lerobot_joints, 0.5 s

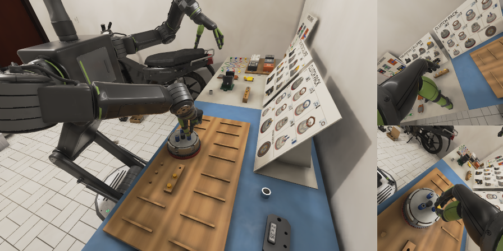R joints 104 37 -117 92 -47 46 123, 478 -93 104, 1 -1 -100, -1 100 -1, 3, tips 13 39 124, 24 54 125, 6 59 126, -10 43 56, -22 41 51. L joints 91 59 -56 105 74 -97 41, 495 292 317, 0 0 -100, -100 0 0, 96, tips 15 12 123, 21 -106 124, 4 -106 125, -13 -107 122, -28 -104 102. Torso joints 375. Base. Camera 624 -566 505, -23 77 -60, 97 24 -7
{"right_j1.pos": 104.5, "right_j2.pos": 37.5, "right_j3.pos": -117.4, "right_j4.pos": 92.3, "right_j5.pos": -47.0, "right_j6.pos": 46.2, "right_j7.pos": 122.6, "right_grip.pos": 3, "right_thumb_x.pos": 12.7, "right_thumb_y.pos": 38.9, "right_thumb_z.pos": 123.7, "right_index_x.pos": 24.0, "right_index_y.pos": 54.3, "right_index_z.pos": 125.0, "right_middle_x.pos": 5.6, "right_middle_y.pos": 59.4, "right_middle_z.pos": 125.6, "right_ring_x.pos": -10.4, "right_ring_y.pos": 43.1, "right_ring_z.pos": 55.8, "right_little_x.pos": -21.8, "right_little_y.pos": 41.5, "right_little_z.pos": 50.6, "left_j1.pos": 91.3, "left_j2.pos": 58.6, "left_j3.pos": -55.9, "left_j4.pos": 105.5, "left_j5.pos": 73.5, "left_j6.pos": -97.0, "left_j7.pos": 40.5, "left_grip.pos": 100, "left_thumb_x.pos": 15.1, "left_thumb_y.pos": 12.0, "left_thumb_z.pos": 123.1, "left_index_x.pos": 21.1, "left_index_y.pos": -105.7, "left_index_z.pos": 124.2, "left_middle_x.pos": 4.0, "left_middle_y.pos": -106.2, "left_middle_z.pos": 125.3, "left_ring_x.pos": -12.5, "left_ring_y.pos": -106.9, "left_ring_z.pos": 121.5, "left_little_x.pos": -28.1, "left_little_y.pos": -104.4, "left_little_z.pos": 102.2, "t1.pos": 375.2, "forward.pos": 0.0, "left.pos": 0.0, "turn_left.pos": 0.0}

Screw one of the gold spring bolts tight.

{"right_j1.pos": 105.2, "right_j2.pos": 38.2, "right_j3.pos": -118.4, "right_j4.pos": 93.9, "right_j5.pos": -48.0, "right_j6.pos": 43.6, "right_j7.pos": 125.4, "right_grip.pos": 0, "right_thumb_x.pos": 13.2, "right_thumb_y.pos": 40.4, "right_thumb_z.pos": 123.1, "right_index_x.pos": 23.4, "right_index_y.pos": 53.9, "right_index_z.pos": 124.5, "right_middle_x.pos": 5.6, "right_middle_y.pos": 58.3, "right_middle_z.pos": 125.0, "right_ring_x.pos": -10.2, "right_ring_y.pos": 42.6, "right_ring_z.pos": 55.9, "right_little_x.pos": -21.1, "right_little_y.pos": 40.6, "right_little_z.pos": 51.3, "left_j1.pos": 91.3, "left_j2.pos": 58.5, "left_j3.pos": -55.9, "left_j4.pos": 105.5, "left_j5.pos": 73.5, "left_j6.pos": -97.1, "left_j7.pos": 40.5, "left_grip.pos": 100, "left_thumb_x.pos": 15.1, "left_thumb_y.pos": 12.0, "left_thumb_z.pos": 123.1, "left_index_x.pos": 21.1, "left_index_y.pos": -105.6, "left_index_z.pos": 124.2, "left_middle_x.pos": 4.0, "left_middle_y.pos": -106.2, "left_middle_z.pos": 125.3, "left_ring_x.pos": -12.5, "left_ring_y.pos": -106.9, "left_ring_z.pos": 121.5, "left_little_x.pos": -28.1, "left_little_y.pos": -104.4, "left_little_z.pos": 102.2, "t1.pos": 375.2, "forward.pos": 0.1, "left.pos": 0.1, "turn_left.pos": 0.0}
